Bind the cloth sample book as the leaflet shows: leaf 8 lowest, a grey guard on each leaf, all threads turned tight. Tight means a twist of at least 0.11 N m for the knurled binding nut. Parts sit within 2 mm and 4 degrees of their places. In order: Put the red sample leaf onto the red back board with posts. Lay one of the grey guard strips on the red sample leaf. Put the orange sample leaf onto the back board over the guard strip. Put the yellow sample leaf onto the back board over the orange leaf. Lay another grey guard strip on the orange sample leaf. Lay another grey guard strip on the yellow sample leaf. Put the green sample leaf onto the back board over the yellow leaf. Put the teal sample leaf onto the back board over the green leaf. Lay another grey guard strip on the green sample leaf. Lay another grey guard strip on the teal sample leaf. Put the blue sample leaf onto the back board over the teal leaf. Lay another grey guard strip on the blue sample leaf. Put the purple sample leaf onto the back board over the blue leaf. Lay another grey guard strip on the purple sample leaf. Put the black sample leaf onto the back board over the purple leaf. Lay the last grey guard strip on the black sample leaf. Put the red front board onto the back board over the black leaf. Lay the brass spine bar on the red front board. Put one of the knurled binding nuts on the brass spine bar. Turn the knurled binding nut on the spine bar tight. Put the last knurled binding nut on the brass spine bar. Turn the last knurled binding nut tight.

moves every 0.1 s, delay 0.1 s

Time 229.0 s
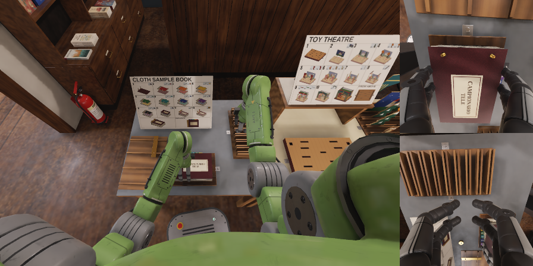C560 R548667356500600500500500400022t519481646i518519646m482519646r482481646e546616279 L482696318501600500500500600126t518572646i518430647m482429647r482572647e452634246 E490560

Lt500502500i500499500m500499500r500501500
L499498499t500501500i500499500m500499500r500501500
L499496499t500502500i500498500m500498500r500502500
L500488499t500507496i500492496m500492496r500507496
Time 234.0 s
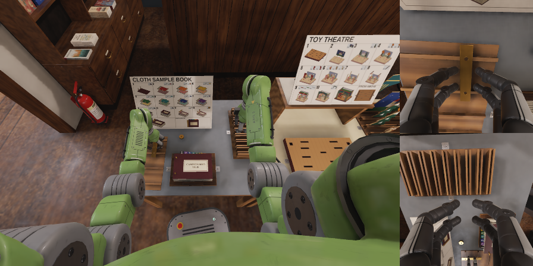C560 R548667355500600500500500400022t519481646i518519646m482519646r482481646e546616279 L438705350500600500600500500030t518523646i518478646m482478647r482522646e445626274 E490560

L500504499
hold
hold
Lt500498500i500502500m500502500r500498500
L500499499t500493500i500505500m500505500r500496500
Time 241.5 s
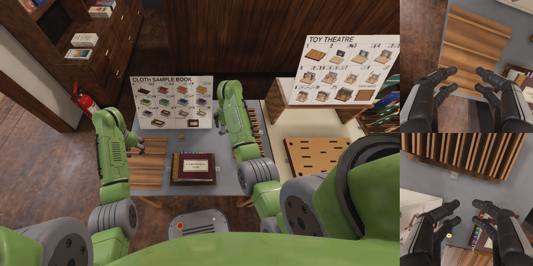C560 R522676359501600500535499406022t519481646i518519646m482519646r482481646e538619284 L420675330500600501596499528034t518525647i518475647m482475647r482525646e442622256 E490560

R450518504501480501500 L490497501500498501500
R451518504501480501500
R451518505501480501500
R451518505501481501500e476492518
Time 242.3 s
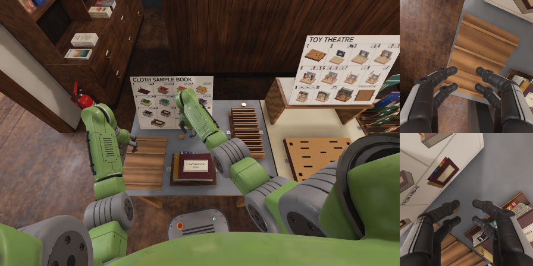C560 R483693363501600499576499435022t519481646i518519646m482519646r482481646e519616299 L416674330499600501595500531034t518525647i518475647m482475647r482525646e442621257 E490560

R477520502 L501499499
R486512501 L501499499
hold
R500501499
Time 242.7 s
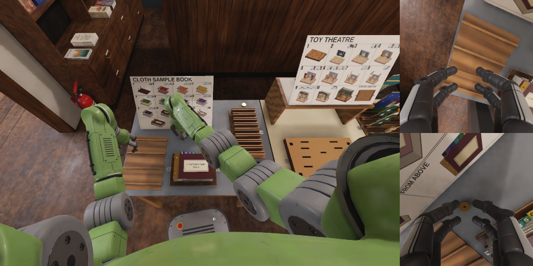C560 R474700364501600500577499436022t519481646i518519646m482519646r482481646e514614302 L416674330500600501595500531034t518525647i518475647m482475647r482525646e442621257 E490560

hold
hold
hold
hold
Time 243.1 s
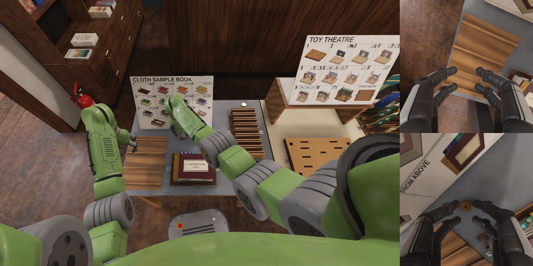C560 R474701364501600500577500436022t519481646i518519646m482519646r482481646e514614302 L416674330500600501595500531034t518525647i518475647m482475647r482525646e442621257 E490560

R502499500
L502499499
hold
hold
hold
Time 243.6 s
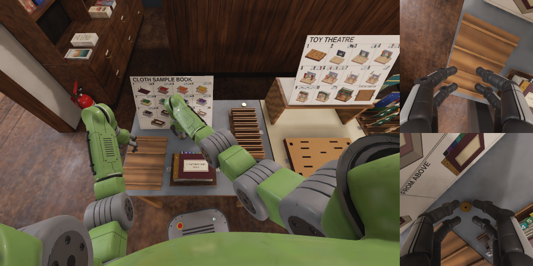C560 R474700365500600500577500436022t519481646i518519646m482519646r482481646e514614302 L416674330500600501595500531034t518525647i518475647m482475647r482525646e442621257 E490560

R500503499
R500508499
R500512499
R500513499
R500511499
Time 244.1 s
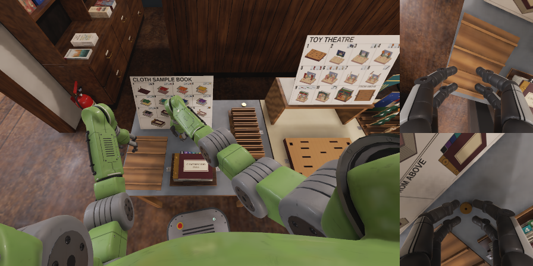C560 R474704365501600500577499436022t519481646i518519646m482519646r482481646e513614304 L416674330500600501595500531034t518525647i518475647m482475647r482525646e442621257 E490560

R500508499
hold
hold
hold
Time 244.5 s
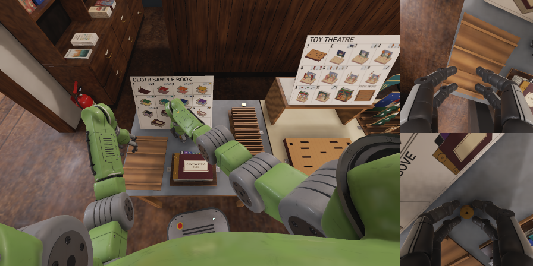C560 R474707365501600500577500436022t519481646i518519646m482519646r482481646e512614305 L416674330500600501595500531034t518525647i518475647m482475647r482525646e442621257 E490560

hold
Rt500502500i500498500m500497500r500502500
Rt500505500i500496500m500495500r500504500
Rr500504500
Rt500505500i500496500m500495500r500504500
Rt500505500i500496500m500495500r500504500
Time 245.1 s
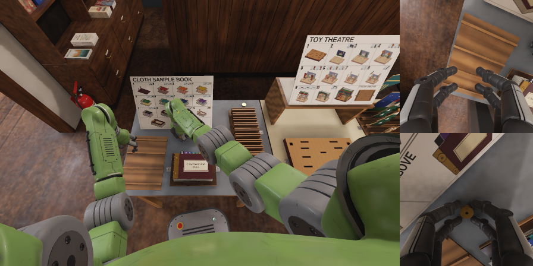C560 R474707365500600500577500436014t519485646i518516646m482514647r482485646e512614305 L416674330500600501595500531034t518525647i518475647m482475647r482525646e442621257 E490560

Rt500505500i500496500m500495500r500504500
Rt500505500i500496500m500495500r500505500
Rt500505500i500496500m500495500r500505500
Rt500505500i500496500m500495500r500505500
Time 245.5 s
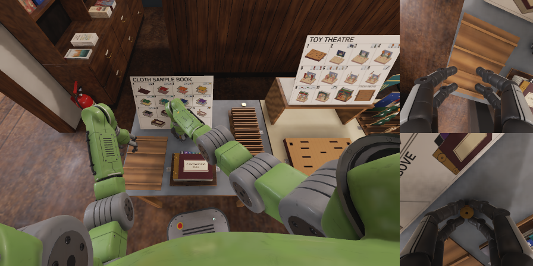C560 R474707365500600500577500436004t519492646i518511646m482509647r482490646e512614305 L416674330500600501595500531034t518525647i518475647m482475647r482525646e442621257 E490560

Ri500496500r500505500
Ri500496500m500497500r500504500
Ri500495500
Rt500504498i500495498m500493497r500506497
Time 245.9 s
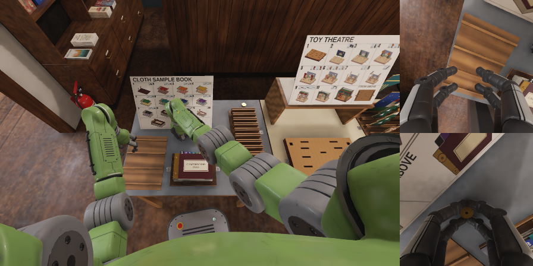C560 R474707365500600500577500436000t519494647i518508647m482507647r482493647e512614305 L416674330500600501595500531034t518525647i518475647m482475647r482525646e442621257 E490560

Rt500510496i500488495m500486494r500513494
Rt500514493i500482490m500480489r500519490
Rm500480489r500519490
R501498499
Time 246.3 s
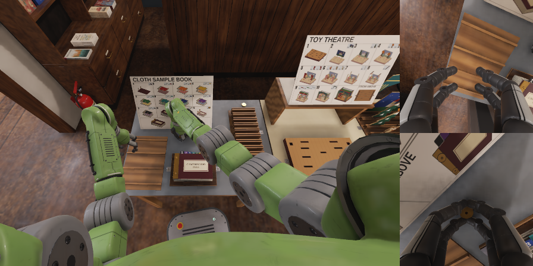C560 R474707365500600500577500436000t519498646i518505645m482505646r482494646e512614305 L416674330500600501595500531034t518525647i518475647m482475647r482525646e442621257 E490560

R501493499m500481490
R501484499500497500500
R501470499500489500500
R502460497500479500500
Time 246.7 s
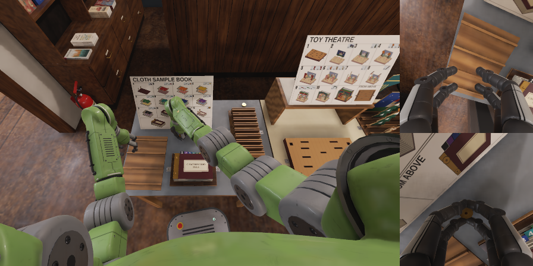C560 R474701364500600500581500441000t519498646i518505645m482505646r482494646e514614303 L416674330500600501595500531034t518525647i518475647m482475647r482525646e442621257 E490560

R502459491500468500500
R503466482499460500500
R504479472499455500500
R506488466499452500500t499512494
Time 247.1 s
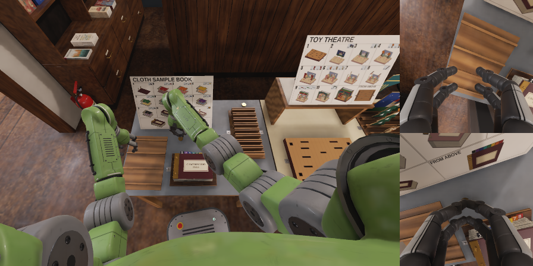C560 R474688359500600501599501489000t519497646i518505645m482505646r482494646e518614295 L416674330500600501595500531034t518525647i518475647m482475647r482525646e442621257 E490560

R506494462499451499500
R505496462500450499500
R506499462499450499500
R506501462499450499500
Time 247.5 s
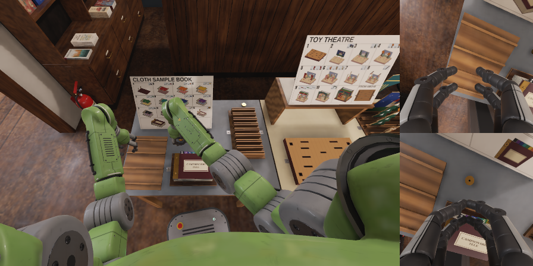C560 R476686344500600501583499556000t519496646i518506645m482505646r482494646e524616282 L416674331500600501595500531034t518525647i518475647m482475647r482525646e442621257 E490560

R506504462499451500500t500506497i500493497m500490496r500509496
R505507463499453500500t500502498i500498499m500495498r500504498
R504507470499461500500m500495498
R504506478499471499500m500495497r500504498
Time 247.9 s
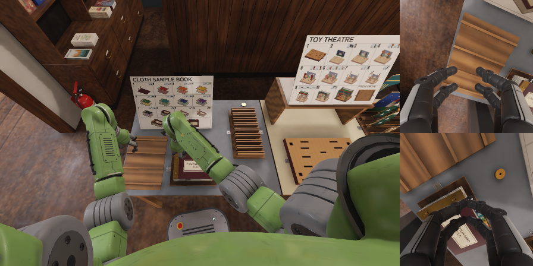C560 R478688330500600501533500594000t519495646i518507646m482506647r482493647e529617272 L416674331500600501595500531034t518525647i518475647m482475647r482525646e441621258 E490560

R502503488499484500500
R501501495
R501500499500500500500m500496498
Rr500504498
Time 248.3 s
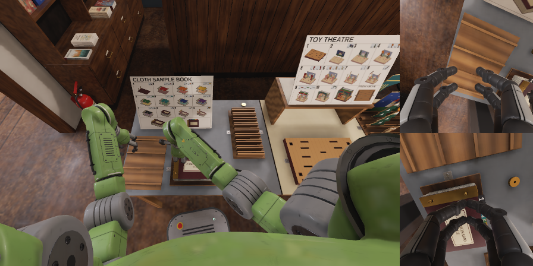C560 R478689327500600500519500598000t519495646i518507646m482506646r482493646e531617270 L416674331500600501595500531034t518525647i518475647m482475647r482525646e442621258 E490560

hold
R501499500t500502499i500498499
R499495509500502500500t500498500i500502500m500500499r500499499e495494508
R497492520500504500500t500490500i500508501m500509500r500491500
R494491535500506500500t499486500i500513501m500515500r500486500
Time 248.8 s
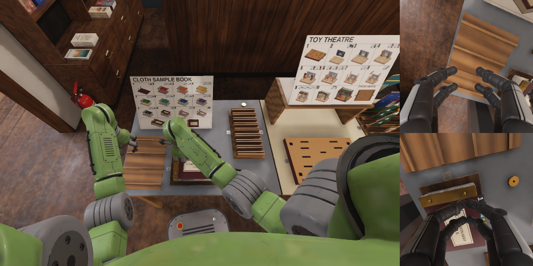C560 R478688329500600500521500598000t519493646i518508646m482507646r482492646e528616273 L416675331500600501595500531034t518525647i518475647m482475647r482525646e441621258 E490560

R493494544500507500500r500488501
R493502549500508500500t500494500m500508500
R494513546501508500500i500502500r500498500
R494523541501506501500
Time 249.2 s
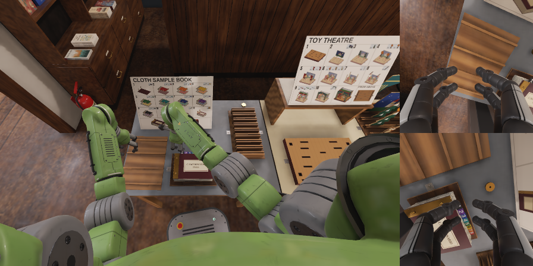C560 R475688347501600499531501595024t518480646i518520647m482520646r482480647e520613289 L416675331499600501595500531034t518525647i518475647m482475647r482525646e442621257 E490560

R495529534501504501500m500499500
R497527524t500501500
R498520515502501501500i500499500
R499511506r500501500
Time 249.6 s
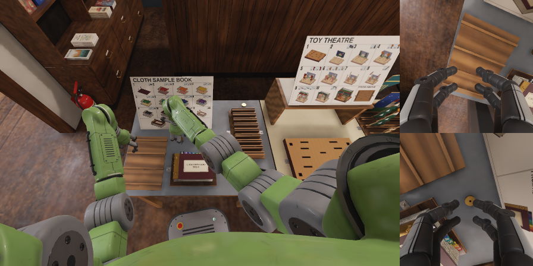C560 R473699360501600499536501593024t519480646i518520647m482520646r482480646e514611300 L416675330499600501595500531034t518525647i518475647m482475647r482525646e442621257 E490560

hold
R501500499
hold
hold
